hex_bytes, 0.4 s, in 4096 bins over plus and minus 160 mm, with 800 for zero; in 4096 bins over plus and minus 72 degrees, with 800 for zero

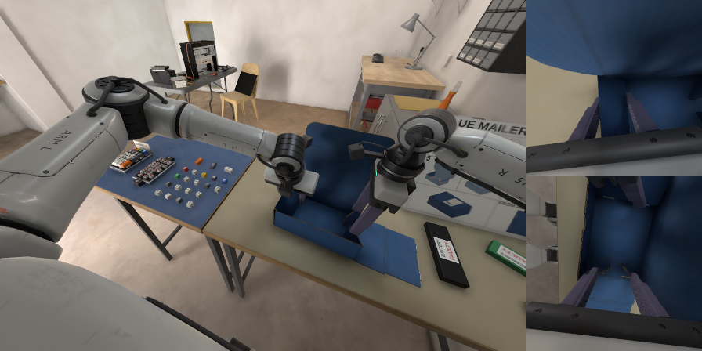R 250 395 271, -6 100 3, 44 0 90, 68. L 96 432 379, 18 91 36, 91 -1 -42, 50. Base. Camera 473, 0 67 74, 100 0 0

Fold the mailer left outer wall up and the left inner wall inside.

80080080080080080078C8237477FD7E9803846E938007FE7FF
